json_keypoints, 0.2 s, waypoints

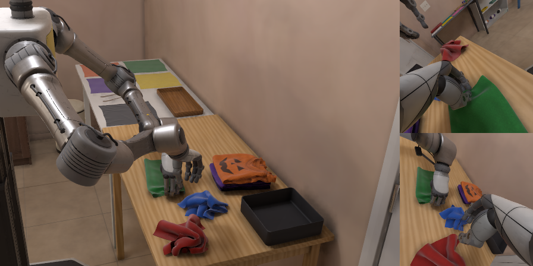R 509 -265 954, 0 0 -100, 71 71 0, 34, tips 14 25 134, 25 75 136, 6 76 135, -11 76 132. L 490 -70 794, 0 3 -100, 0 100 3, 2, tips 18 -47 129, 24 -63 133, 7 -67 133, -11 -68 131. Base. Camera 229 -1492 1747, 23 87 -44, 97 -24 4
{"right": {"points": [508.9, -264.4, 1073.8, 490.4, -283.7, 953.7, 528.6, -245.7, 953.8], "thumb": [14.5, 25.4, 133.8], "index": [24.6, 75.2, 135.5], "middle": [6.4, 75.7, 135.4], "ring": [-11.3, 76.1, 131.6]}, "left": {"points": [489.8, -74.3, 914.1, 489.8, -59.1, 794.5, 489.8, -81.3, 793.8], "thumb": [18.4, -46.8, 129.2], "index": [24.1, -63.4, 133.2], "middle": [6.6, -67.1, 133.5], "ring": [-11.0, -67.9, 131.4]}, "base": [0.0, 0.0, 0.000]}

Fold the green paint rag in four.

{"right": {"points": [508.6, -265.3, 1073.6, 490.1, -284.4, 953.5, 528.2, -246.8, 953.6], "thumb": [14.3, 25.2, 133.8], "middle": [6.4, 75.4, 135.4]}, "left": {"points": [489.7, -72.7, 913.3, 489.9, -56.4, 794.0, 490.0, -76.4, 792.9], "thumb": [17.4, -51.6, 128.4], "index": [23.1, -58.9, 132.1], "middle": [6.6, -62.6, 133.5], "ring": [-11.0, -63.4, 131.4]}, "base": [-0.6, 0.0, 0.000]}
